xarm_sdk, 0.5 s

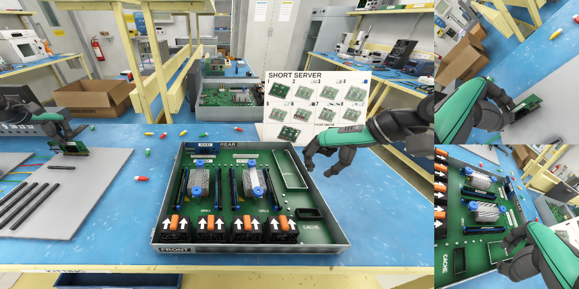R 448 -260 128, -1 0 -100, 64 77 -1, 22, tips 15 28 125, 24 66 125, 6 66 126, -10 40 66, -21 39 59. L 629 549 82, -1 2 -100, -100 5 1, 0, tips 15 -38 125, 25 -53 126, 6 -53 126, -10 -40 66, -22 -39 59. Base. Camera 159 1 432, 79 0 -61, 0 -100 0
right.set_servo_cartesian([448.4, -260.3, 128.0, -179.6, -0.7, 140.6])
right.set_gripper_position(198)
right.move_thumb(14.9, 28.4, 124.6)
right.move_index(23.6, 65.7, 125.2)
right.move_middle(6.4, 65.8, 125.5)
right.move_ring(-9.8, 40.5, 65.9)
right.move_little(-21.0, 39.1, 59.3)
left.set_servo_cartesian([629.3, 549.4, 81.5, 179.6, 1.2, -93.1])
left.set_gripper_position(0)
left.move_thumb(14.9, -38.1, 124.8)
left.move_index(24.6, -52.7, 125.8)
left.move_middle(6.4, -52.7, 125.6)
left.move_ring(-9.8, -40.1, 65.8)
left.move_little(-21.6, -39.5, 59.1)
base.move(0.0, 0.0, 0.0)

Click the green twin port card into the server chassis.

right.set_servo_cartesian([448.1, -260.6, 128.2, -179.7, -0.7, 140.6])
right.set_gripper_position(200)
right.move_thumb(14.8, 28.5, 124.6)
right.move_middle(6.7, 65.9, 125.5)
right.move_ring(-9.9, 40.6, 65.2)
right.move_little(-21.5, 39.5, 59.3)
left.set_servo_cartesian([630.4, 488.9, 161.2, 179.8, 0.9, -92.8])
left.set_gripper_position(1)
left.move_thumb(19.1, -67.5, 110.1)
left.move_index(20.3, -39.4, 118.7)
left.move_middle(5.1, -37.6, 116.9)
left.move_ring(-9.7, -40.1, 60.8)
left.move_little(-20.4, -39.4, 55.8)
base.move(0.1, 0.0, 0.0)
